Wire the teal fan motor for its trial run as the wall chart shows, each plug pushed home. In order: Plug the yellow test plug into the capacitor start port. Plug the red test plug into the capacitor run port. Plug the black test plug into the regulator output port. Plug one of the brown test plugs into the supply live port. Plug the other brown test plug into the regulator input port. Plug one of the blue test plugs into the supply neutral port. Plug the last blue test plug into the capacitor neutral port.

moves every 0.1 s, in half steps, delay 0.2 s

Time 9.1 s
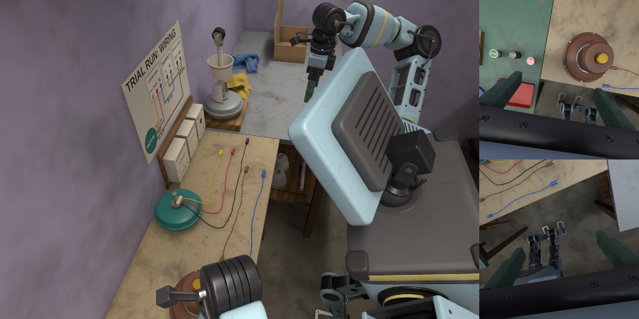C546 R554631451488598484539519590110e632603470 L482653296475597505522500598110e525629227

R474496473470530511500
R473494472464532510500
R471490471460534508500
R468486470454536505500
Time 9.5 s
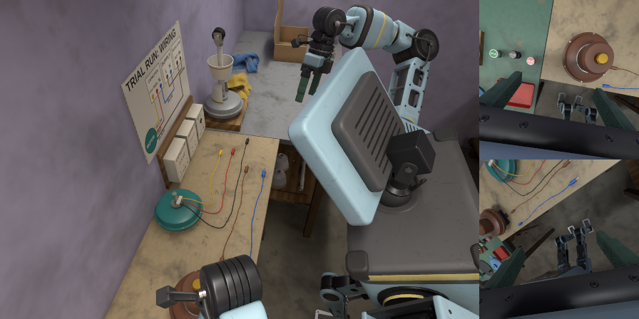C546 R549630446475591467554541573110e634608473 L482653295475597505522500598110e525629227

R466480471450538502500
R466474474447538502500
R466468474443538499500
R465464477438538493500
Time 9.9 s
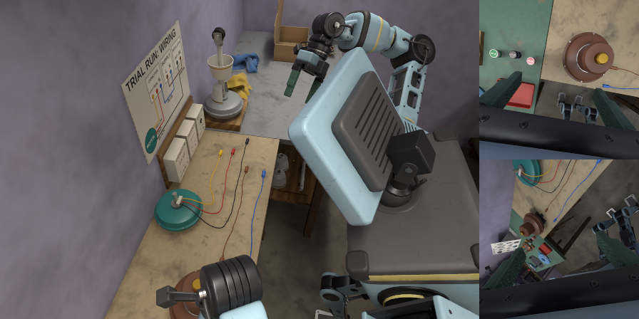C546 R541627440460574446568563536110e635614477 L482653296475597505522500598110e525629227

R465458481433538489500
R465454489429536487500e500538519
R465450496424534483500e496542521
R465450500419532479500e494540518
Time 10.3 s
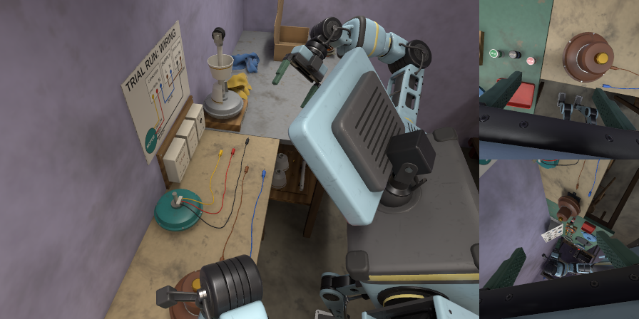C546 R533618435444546431575564482110e636621480 L482653295475597505522500598110e525629227

R465450507417528475500e493538516
R464450515413524473500e490542518
R464452522411522470500e487542517
R462458530409518466500e486538515
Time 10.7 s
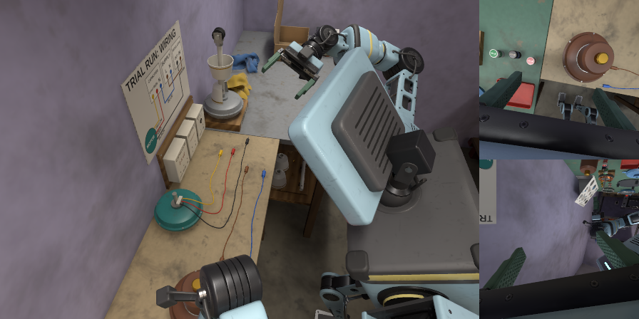C546 R526607437432510427573523436110e634630484 L482653295475597505522500598110e525629227

R462466537406512464500e483538515
R461472540403508463500e479540515
R460482543403506463500e479536512
R460492543402504461500e478534511
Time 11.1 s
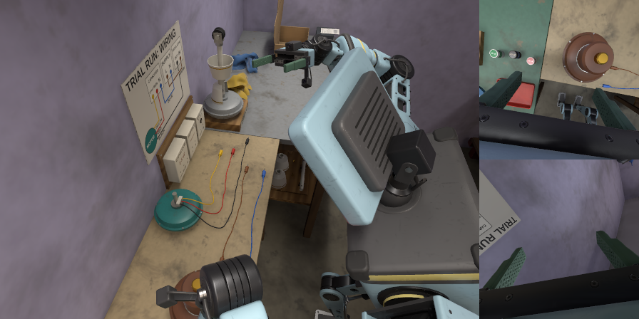C546 R518599443424483437564463432110e631636486 L482653295475597505522500598110e525629227

R458502542402500461500e474534511
R457512540402498461500e474532511
R457524538402496459500e473530509
R459532532403496460500e472526508
